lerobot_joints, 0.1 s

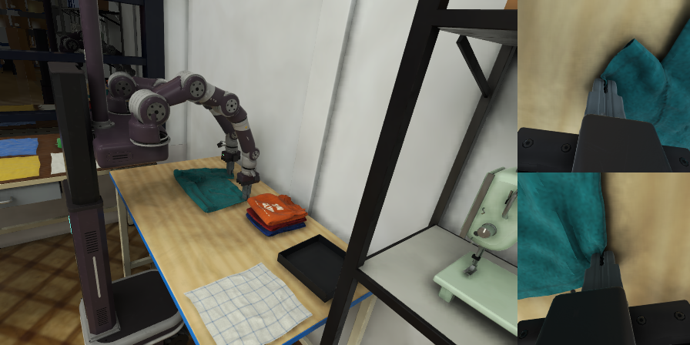R joints -5 65 36 52 0 27 -87, 506 -150 14, 0 0 -100, 100 3 0, 3. L joints -8 95 -14 63 0 36 -76, 569 116 16, 1 0 -100, -100 -9 -1, 3. Torso joints 838. Base. Camera -218 -1180 711, 55 73 -41, 82 -56 11
{"right_j1.pos": -5.0, "right_j2.pos": 64.7, "right_j3.pos": 36.4, "right_j4.pos": 52.0, "right_j5.pos": 0.0, "right_j6.pos": 26.9, "right_j7.pos": -86.8, "right_grip.pos": 3, "left_j1.pos": -8.2, "left_j2.pos": 95.2, "left_j3.pos": -14.3, "left_j4.pos": 62.6, "left_j5.pos": -0.3, "left_j6.pos": 35.6, "left_j7.pos": -76.4, "left_grip.pos": 3, "t1.pos": 837.6, "forward.pos": 0.0, "left.pos": 0.0, "turn_left.pos": 0.0}

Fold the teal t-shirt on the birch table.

{"right_j1.pos": -5.0, "right_j2.pos": 65.0, "right_j3.pos": 36.6, "right_j4.pos": 52.1, "right_j5.pos": 0.2, "right_j6.pos": 26.7, "right_j7.pos": -87.0, "right_grip.pos": 6, "left_j1.pos": -8.3, "left_j2.pos": 95.0, "left_j3.pos": -14.0, "left_j4.pos": 63.3, "left_j5.pos": -0.2, "left_j6.pos": 34.9, "left_j7.pos": -76.8, "left_grip.pos": 0, "t1.pos": 837.1, "forward.pos": 0.2, "left.pos": 0.0, "turn_left.pos": 0.0}
